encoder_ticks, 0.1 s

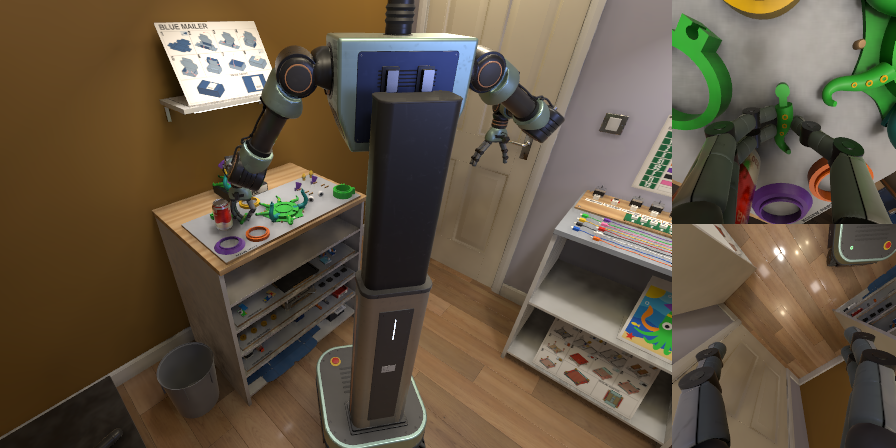R joints 6 59 78 58 -90 -100, 424 -591 1078, 0 0 -100, 0 100 0, 126, tips 0 -75 146, 12 74 147, -12 74 147. L joints 7 28 68 29 -77 63, 433 460 890, 0 0 -100, -28 -96 0, 13, tips 0 15 145, 12 -15 147, -12 -15 146. Torso joints 945. Base. Camera -809 295 1625, 83 -15 -54, -17 -99 1
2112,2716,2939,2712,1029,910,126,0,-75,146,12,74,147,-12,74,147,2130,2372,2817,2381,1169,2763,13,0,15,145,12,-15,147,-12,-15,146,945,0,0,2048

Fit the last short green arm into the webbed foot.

2112,2716,2939,2712,1029,910,126,0,-75,146,12,74,147,-12,74,147,2126,2374,2851,2380,1141,2785,0,0,-3,137,12,1,141,-12,-2,141,945,0,0,2048
